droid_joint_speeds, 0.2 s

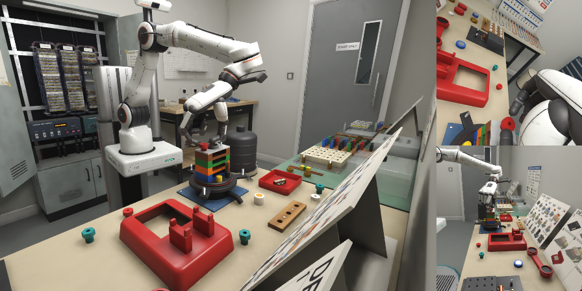R joints -16 23 85 -71 116 86, 600 13 168, -2 -4 -100, -25 -97 4, 15, tips 25 41 154, 24 93 157, 9 62 105, -14 59 89, -31 55 83. Torso joints 465. Base. Camera 1123 -361 361, -74 61 -29, 63 77 1

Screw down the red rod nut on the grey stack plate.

[-0.06, -0.70, 0.95, 0.27, -1.63, -0.40, 0.89, 0.000, 0.000, 0.000, 0.000, 0.000, 0.000, 0.000, 0.000, 0.000, 0.000, 0.000, 0.006, 0.002, -0.001, 0.008, 0.000, 0.000, 0.000, 0.00]
